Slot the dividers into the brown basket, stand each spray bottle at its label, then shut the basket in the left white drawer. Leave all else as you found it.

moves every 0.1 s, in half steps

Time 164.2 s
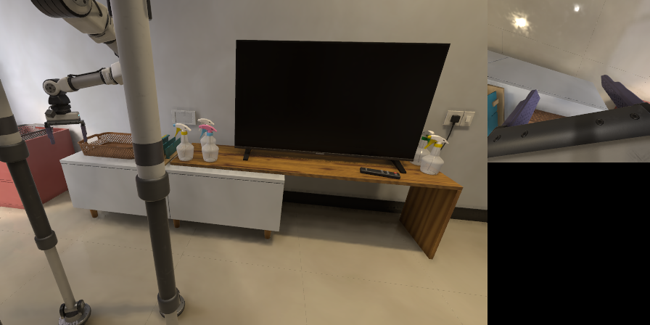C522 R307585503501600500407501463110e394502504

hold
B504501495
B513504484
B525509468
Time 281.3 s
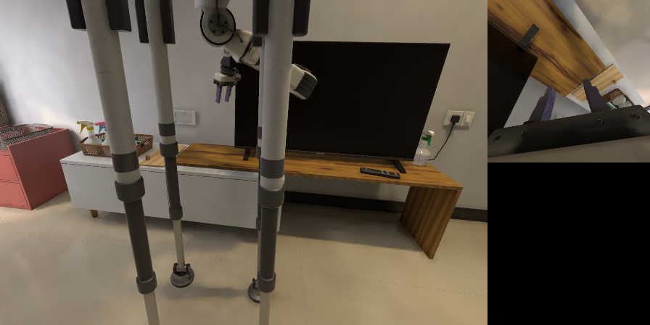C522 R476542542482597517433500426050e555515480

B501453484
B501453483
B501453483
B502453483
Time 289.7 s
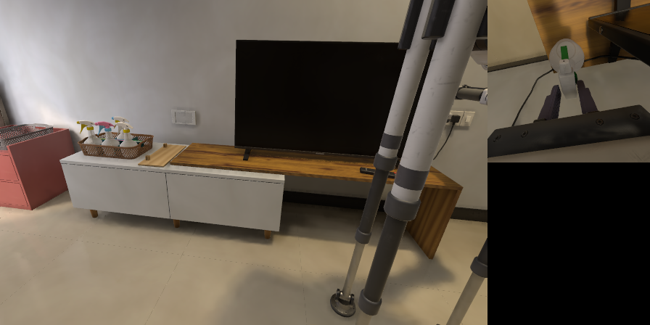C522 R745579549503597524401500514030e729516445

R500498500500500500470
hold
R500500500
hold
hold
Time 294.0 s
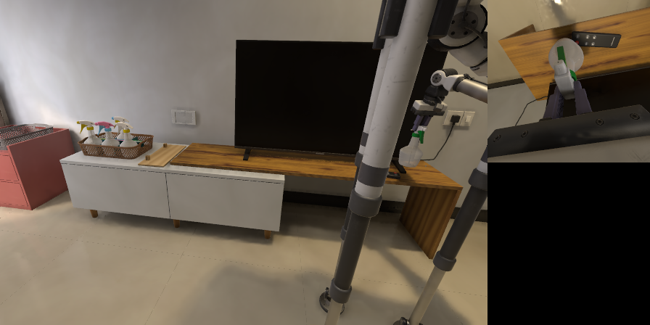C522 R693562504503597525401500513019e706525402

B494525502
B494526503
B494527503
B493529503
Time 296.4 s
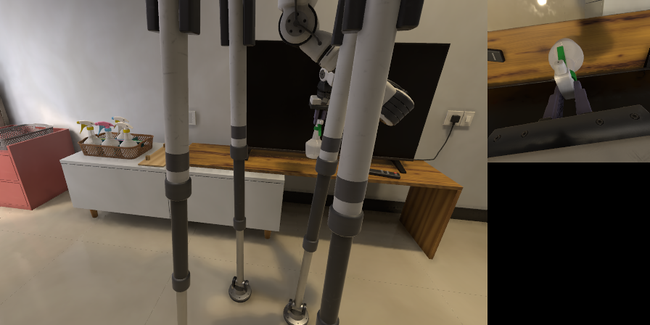C522 R585562526501597525400500505019e607525424

B488548505
B488548505
B489548505
B489548505
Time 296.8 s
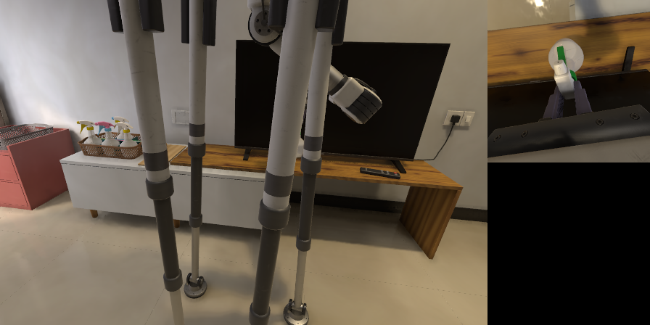C522 R563562530501597525400500504019e586525428

B488548505
B488548505
B488548505
B489548505
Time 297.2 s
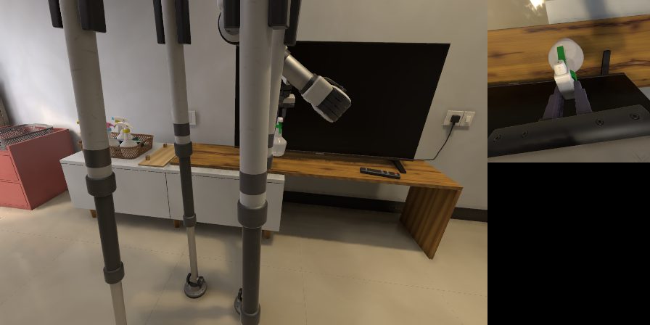C522 R542562532500597525400500503019e564525432

B489548505
B489548504
B488547504
B488546505
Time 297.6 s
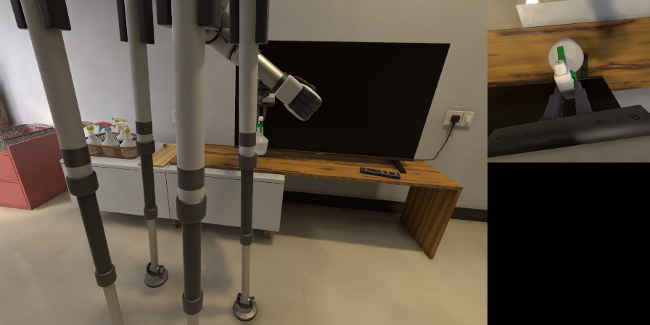C522 R517562536500597525400500501019e543525435

B489546505
B489545505
B489545505
B489544505
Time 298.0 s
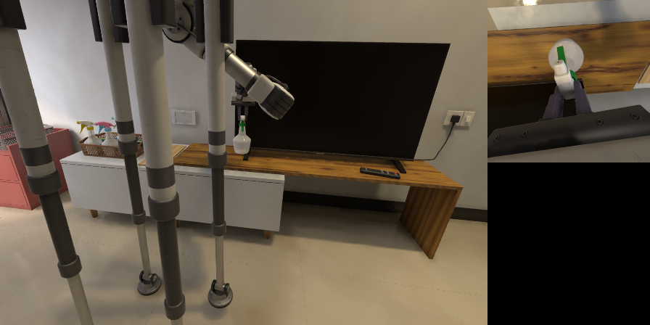C522 R495562538500597525400500500019e523525438

B490544504
B490543504
B490542504
B490540505
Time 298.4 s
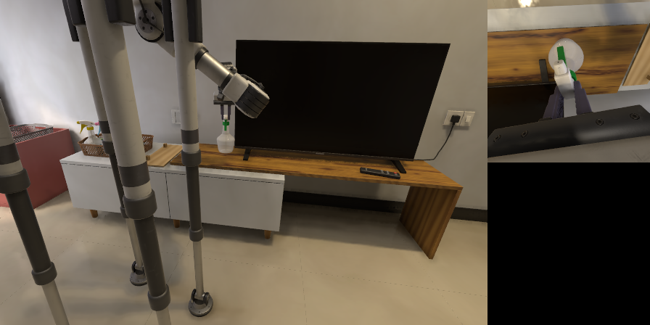C522 R475562540499597525400500498019e503525440

B490539504
B491539504
B491538504
B491536504
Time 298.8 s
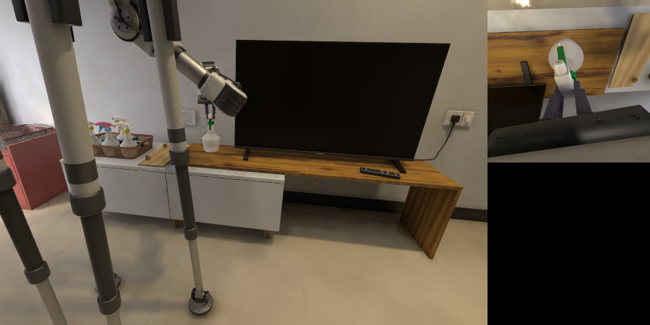C522 R456562542499597525400500497019e486525442

B491535504
B492534503
B492533503
B493532503
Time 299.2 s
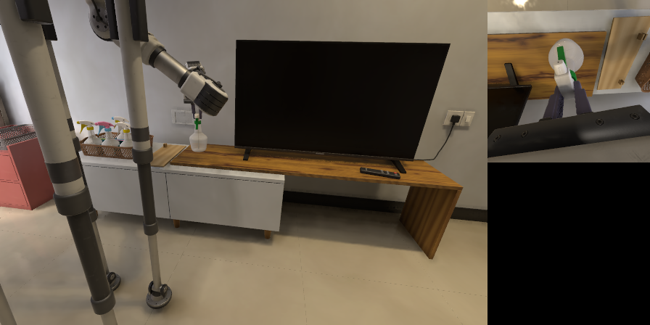C522 R442562543499597525400500496019e470525444

B493530503
B493529503
B493527503
B494526503
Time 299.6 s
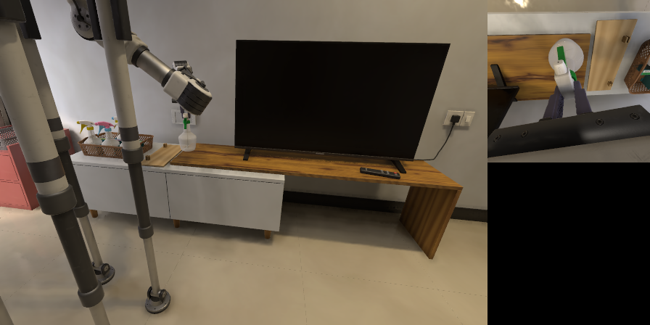C522 R427562544499597525400500495019e457525445

B494524503
B495522502
B495521502
B495519502
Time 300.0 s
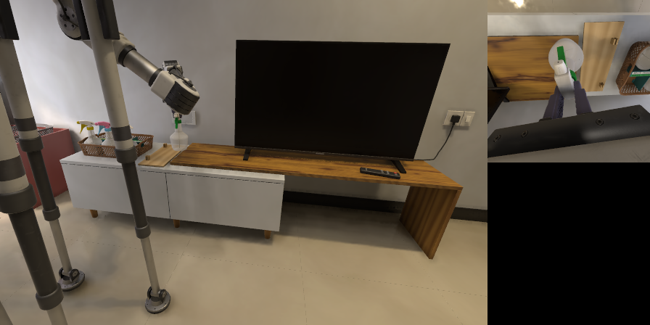C522 R416562545498597525400500495019e447525446

B496518502
B496516502
B497515502
B497513501
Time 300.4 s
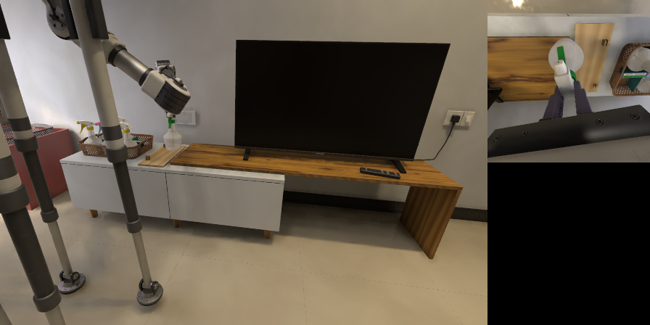C522 R409562545498597525400500494019e439525447

B497511501
B498509501
B498507501
B499505500
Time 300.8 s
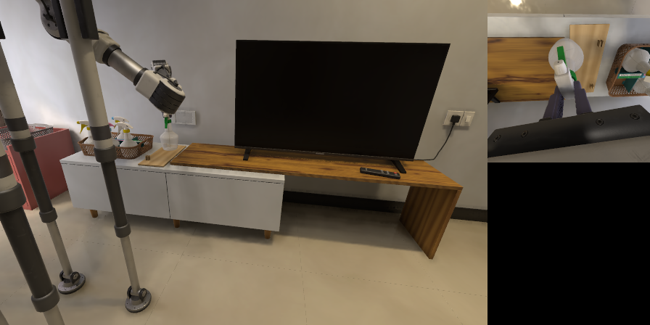C522 R404562545498597525400500494019e435525447

B499504500
hold
hold
hold
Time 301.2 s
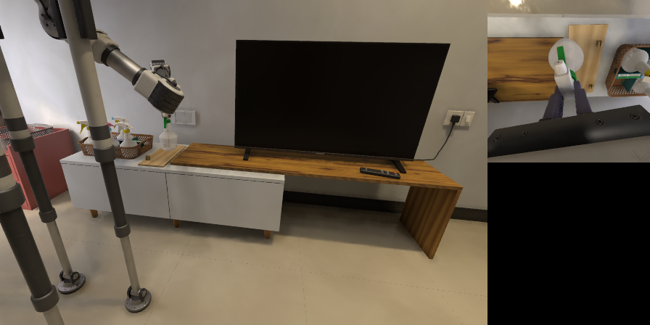C522 R403562545498597525400500494019e434525447

R493500508
R480498518
R463496537
R449496551
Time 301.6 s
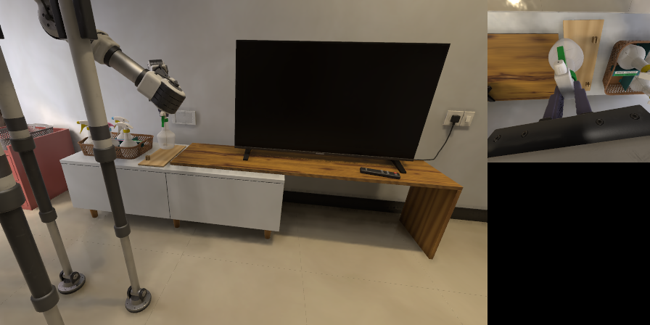C522 R398562551498597525400500494019e434526453

R435496565
R428494573
R423494576
R422494578e475496606
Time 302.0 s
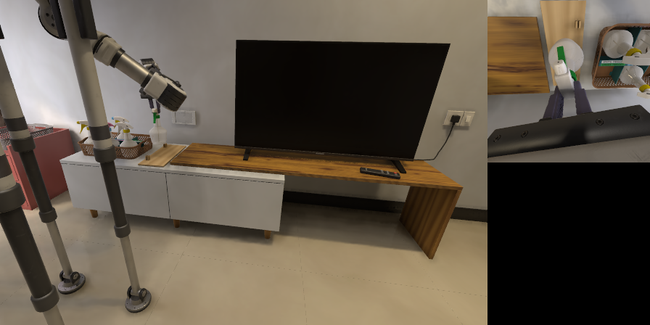C522 R383561566498597524400500494019e431528474

R422494578e471492605
R423492576e465488600
R423494576e460486596
R424492578
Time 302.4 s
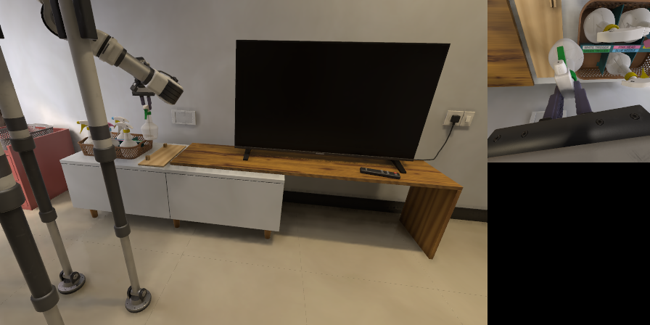C522 R368560580499597524400500494019e423525496

R424494578
R424492576
R432492568
R442494559e456474560
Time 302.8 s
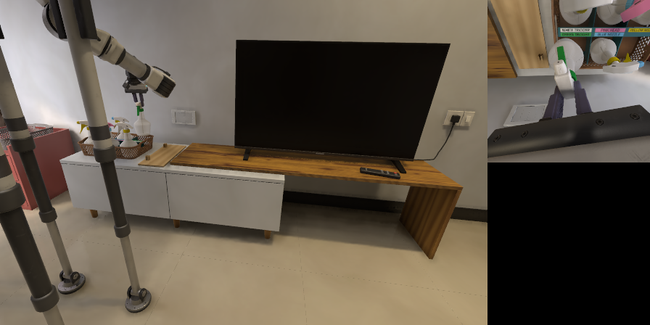C522 R351559597499597524400500494019e412521515

R458496544
R474496529502500501500
R489498513
hold
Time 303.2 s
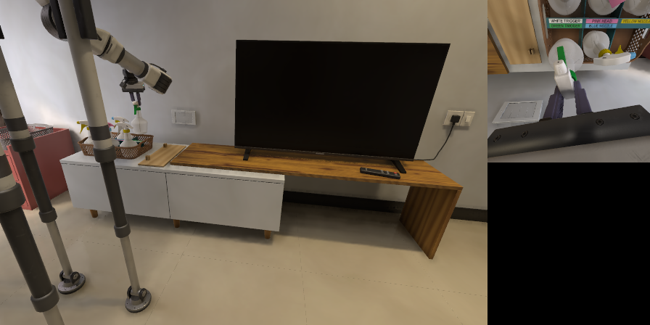C522 R346558602499597525400500494019e406518521

hold
R500500500
hold
R500506500
R501516498
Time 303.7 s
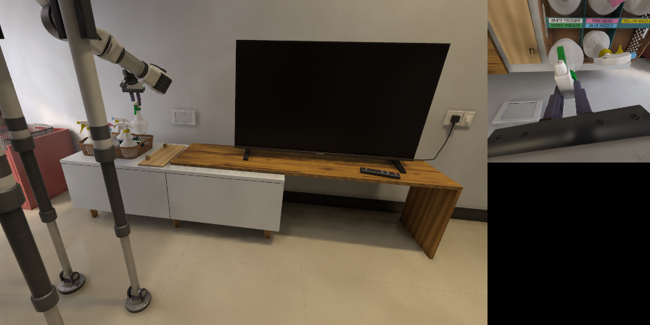C522 R346559602499597525400500494019e406518521

R501534498
R501548498
R501562498
R500570500e495522485
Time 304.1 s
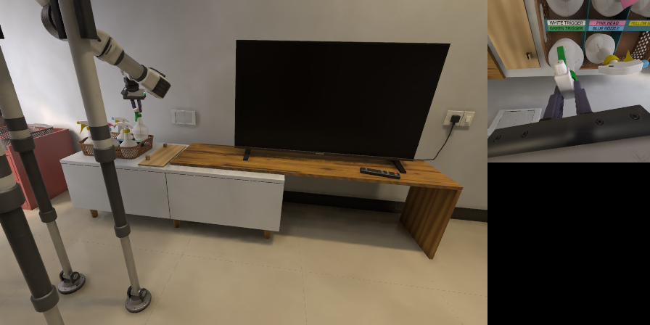C522 R346570601498597525400500494019e405523518

R500568500
R502558501
R500544500
R500530500500500500526
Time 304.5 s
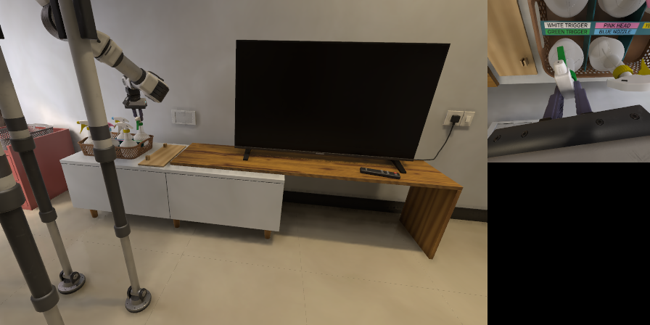C522 R346581602498597525400500494019e404527516

R500518500
R500508500
R500504500
hold
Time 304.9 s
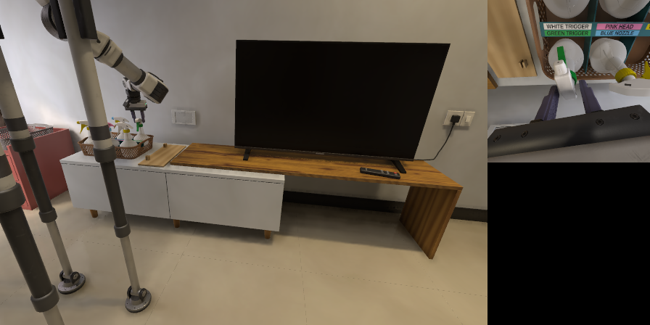C522 R346583601498597525400500494037e403528516

hold
R500498500
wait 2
Re511484506
Re522462517
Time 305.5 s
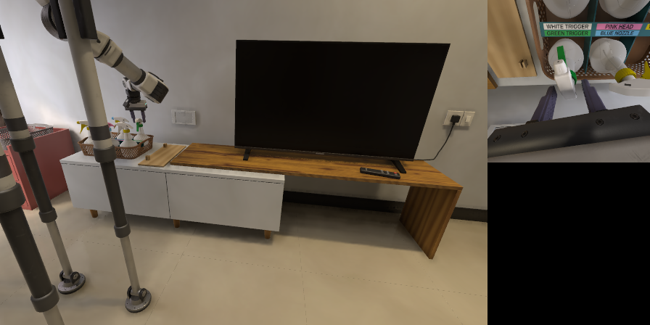C522 R346583602498597525400500494045e404526516

Re529446526
R498500499e528438528
Re524436528
Re517434528
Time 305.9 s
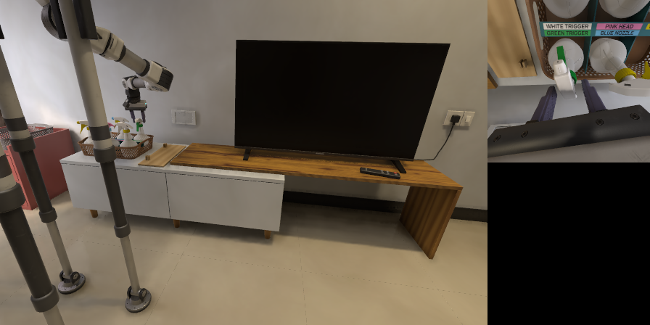C522 R346583601499597525400500494045e409514522

Re513432528
R500498500e506432530
Re504454518
hold
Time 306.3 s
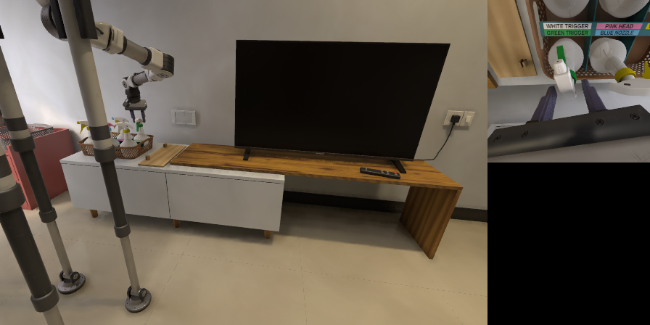C522 R346583601499597525400500494045e411501527

hold
hold
R500490500
R500476500
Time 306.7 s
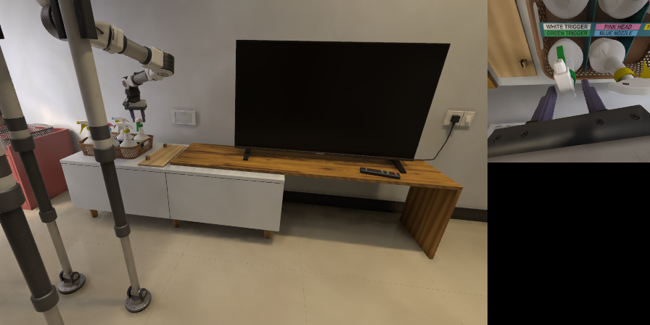C522 R346583601499597525400500494045e411501527

R497456490
R496442477500500500460e523466496
R492440459500500500460
R494446449500500500460
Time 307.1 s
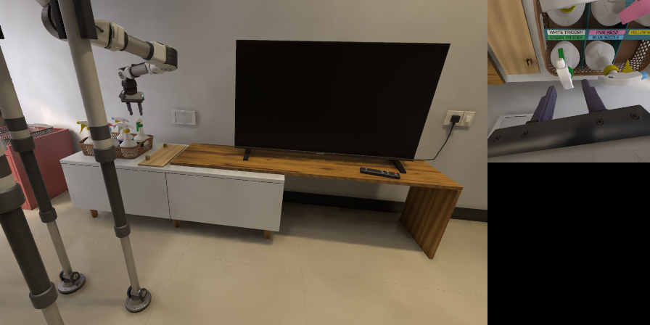C522 R345572597499597525400500494045e415495526

R492462452
R496476466500500500461
R496490483
hold
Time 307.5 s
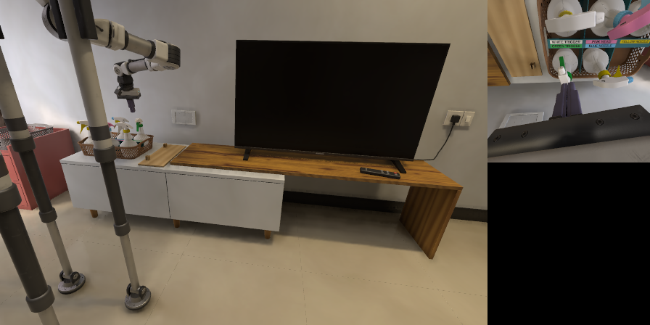C522 R344566589498597526400500494000e419493524

R498500499
hold
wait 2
B499501500
B497505500
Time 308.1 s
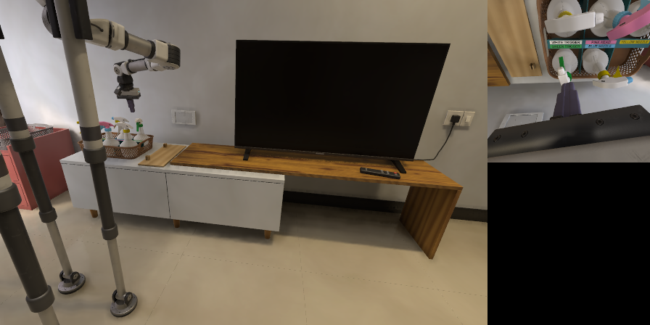C522 R344566589498597525400500494000e419493524

R500500500 B494510500
B490515500
B487519500
B484524500
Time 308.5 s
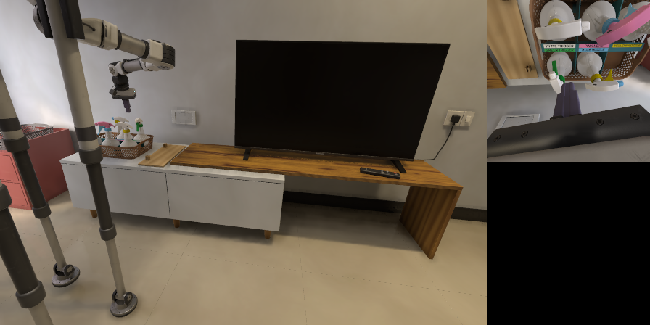C522 R337566587498597525400500494000e412493522

B482529500
B479533500
B477535500
B475538500
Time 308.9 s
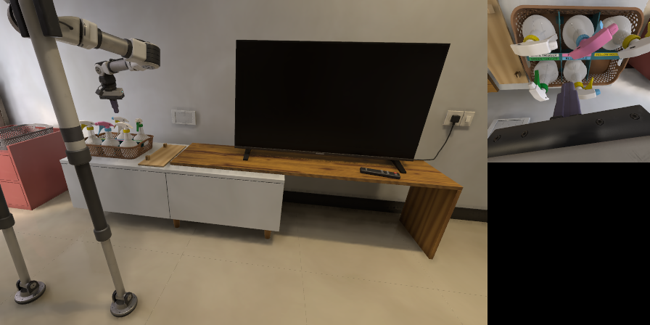C522 R322566582498597525400500494000e397493516

B473540500
B472543500
B471544500
B471544500
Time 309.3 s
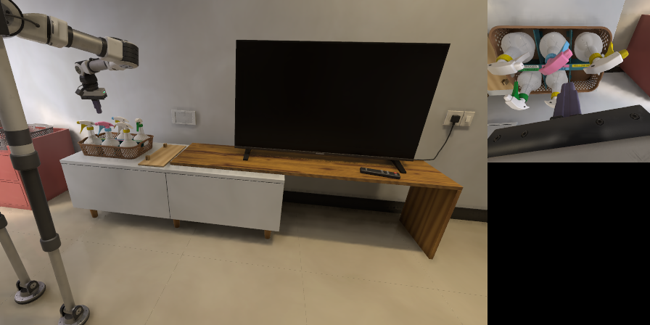C522 R302566575498597525400500494000e377493509

B471544500
B472543500
B473542500
B474540501
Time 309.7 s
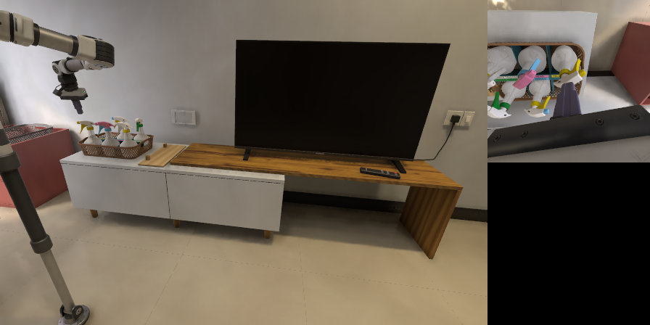C522 R281566568498597525400500494000e356493502

B475538501
B477535500
B479532500
B482528500
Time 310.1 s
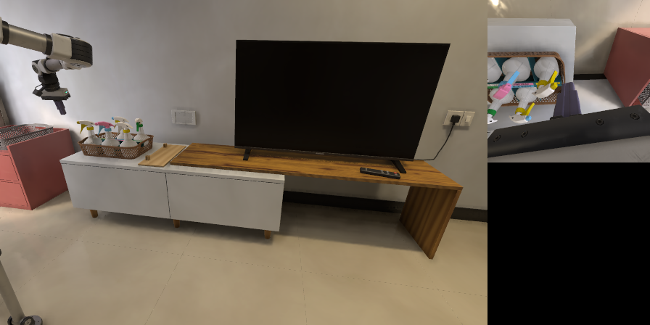C522 R264566562498597525400500494000e339493496

B485523500
B488518500
B491514500
B494509500
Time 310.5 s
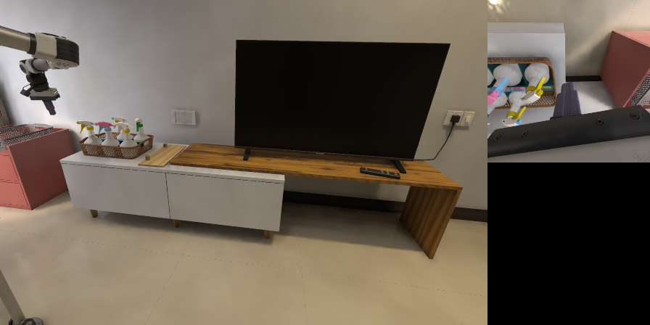C522 R255566558498597525400500494000e330493493

hold
hold
hold
hold
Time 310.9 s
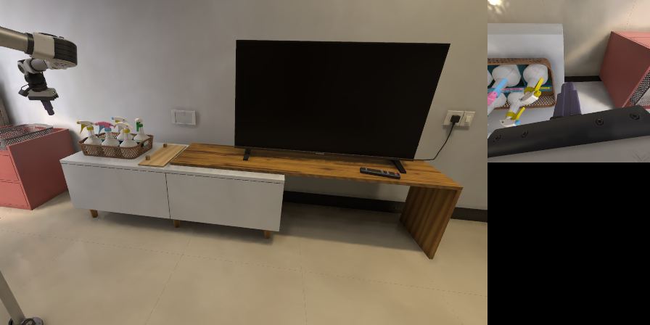C522 R254566558498597525400500494000e329493493

hold
R500502500
R500512500e500512500
R500528500e500528500
R500542500e500542500
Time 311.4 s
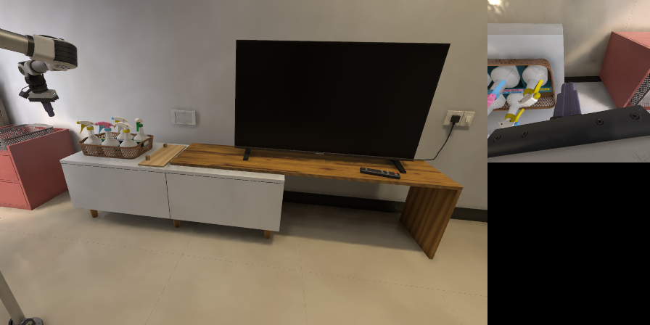C522 R254569558498597525400500494000e329496493

R500552500e500548500
R500556500e498552499
R500550500e498548499
R500540500e500540500
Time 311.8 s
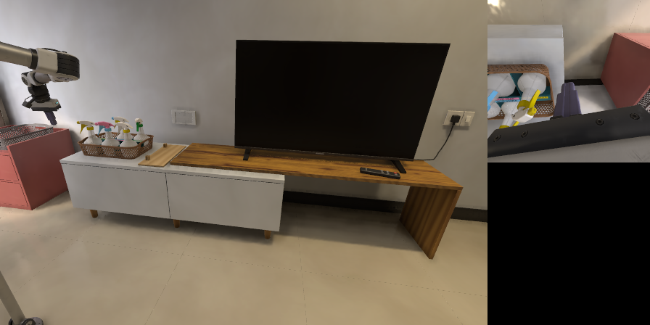C522 R254580558498597525400500494000e328507493

R500538500e500540500
R500540500e500540500
R500538500e500538500
R500536500e500536500
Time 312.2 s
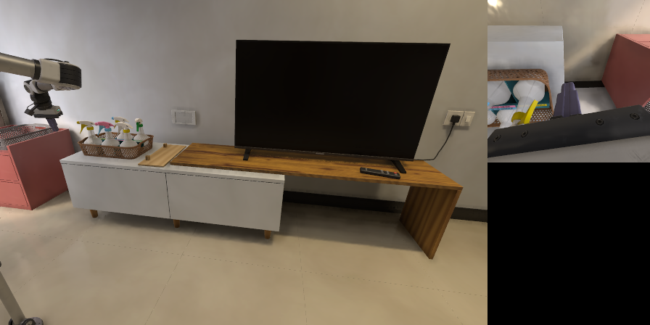C522 R254588558498597525400500494000e328515493

R500534500e500536500
R500536500e500536500
R500528500e502532501
R500516500e502522501
